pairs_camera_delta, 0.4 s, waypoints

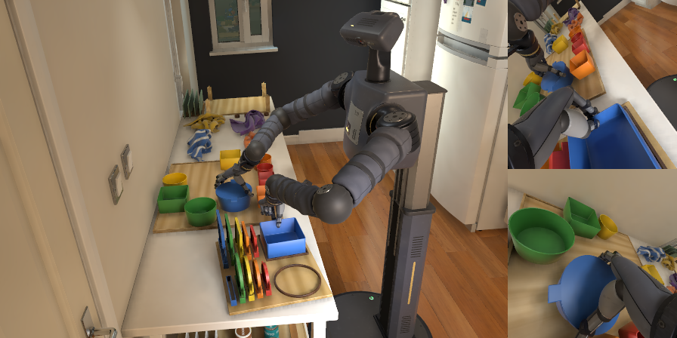R -79 96 1675, 6 89 45, -85 -19 50, 96, tips 14 -36 106, 21 127 110, 4 125 112, -13 121 113, -28 118 92. L 82 184 1474, 10 91 41, 21 39 -90, 0, tips 14 -38 124, 24 -52 126, 6 -52 126, -10 -43 56, -22 -42 51. Base. Camera 894, -5 -89 -45

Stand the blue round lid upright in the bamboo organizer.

R: position x=+20 y=+32 z=-58 rotation rx=+0.4 ry=-0.1 rz=+0.3 thumb thumb_x=+2 thumb_y=+2 thumb_z=+2 index index_x=+0 index_y=-1 index_z=+1 middle middle_x=+0 middle_y=+0 middle_z=+0 ring ring_x=+0 ring_y=-3 ring_z=+2 little little_x=+0 little_y=+1 little_z=-1 | L: position x=+0 y=+0 z=+0 rotation rx=-0.1 ry=+0.0 rz=+0.0 grip=+18 thumb thumb_x=+1 thumb_y=+13 thumb_z=+0 index index_x=+0 index_y=-15 index_z=-1 middle middle_x=+0 middle_y=-14 middle_z=+0 ring ring_x=+0 ring_y=+1 ring_z=+2 little little_x=+0 little_y=+2 little_z=+3 | base forward=+0 left=+0 turn_left=+0.0
